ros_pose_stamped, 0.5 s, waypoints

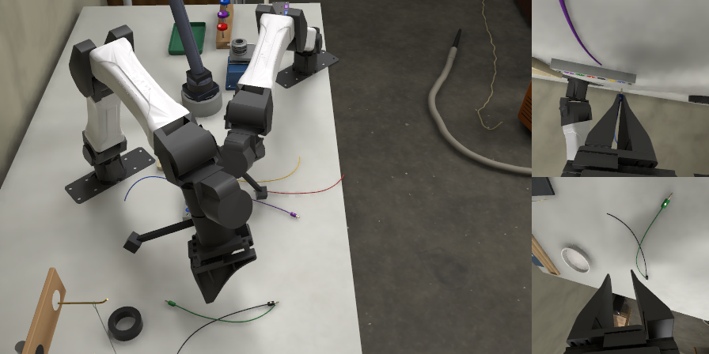R 514 -357 912, 40 -4 -92, -79 49 -37, 34. L 282 -231 845, -50 -66 -56, 79 -62 2, 6. Camera 974 -610 1701, -54 45 -72, 66 76 -2
right_pose: {position: {x: 0.5138, y: -0.3575, z: 0.9116}, orientation: {x: -0.492, y: 0.847, z: -0.122, w: 0.164}}
right_gripper: {position: 0.0336}
left_pose: {position: {x: 0.2817, y: -0.2309, z: 0.8453}, orientation: {x: 0.795, y: 0.381, z: -0.420, w: 0.215}}
left_gripper: {position: 0.0064}

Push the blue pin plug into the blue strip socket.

right_pose: {position: {x: 0.5138, y: -0.3572, z: 0.9118}, orientation: {x: -0.492, y: 0.846, z: -0.121, w: 0.163}}
left_pose: {position: {x: 0.2797, y: -0.2304, z: 0.8340}, orientation: {x: 0.794, y: 0.382, z: -0.425, w: 0.206}}
left_gripper: {position: 0.0000}
